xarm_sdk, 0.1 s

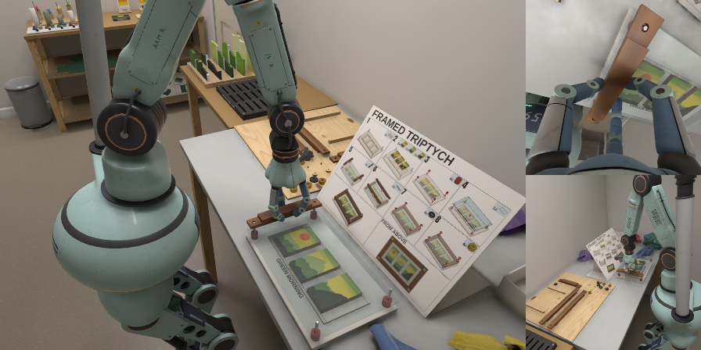R 264 -149 878, -1 -8 -100, -9 -99 8, 33, tips 0 -23 147, 21 14 148, -18 17 148. Base. Camera -69 -740 1478, 34 73 -59, 91 -42 -1
arm.set_servo_cartesian([263.8, -149.2, 877.5, 175.6, -0.1, -5.2])
arm.set_gripper_position(196)
arm.move_thumb(0.0, -22.7, 147.3)
arm.move_index(21.2, 13.8, 147.8)
arm.move_middle(-18.1, 17.4, 147.9)
base.move(0.0, 0.0, 0.0)

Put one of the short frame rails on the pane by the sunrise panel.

arm.set_servo_cartesian([263.8, -149.2, 870.5, 175.6, -0.2, -5.2])
arm.set_gripper_position(109)
arm.move_thumb(0.0, -3.6, 138.8)
arm.move_index(13.5, -1.8, 142.0)
arm.move_middle(-14.3, 8.0, 145.7)
base.move(-0.1, 0.0, 0.0)
